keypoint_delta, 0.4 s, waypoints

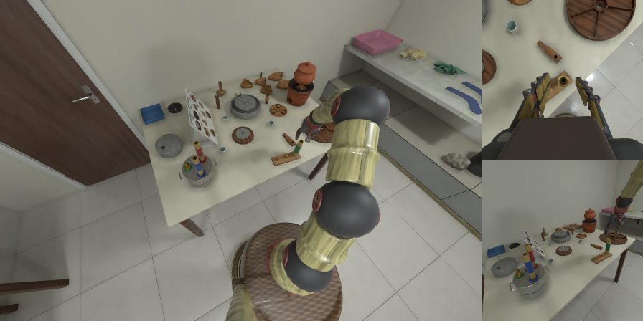R 389 821 690, 10 93 35, 96 0 -28, 58. Camera 1826, 0 85 53, 100 0 0

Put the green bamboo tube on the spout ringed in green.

R502506500503499502503499501
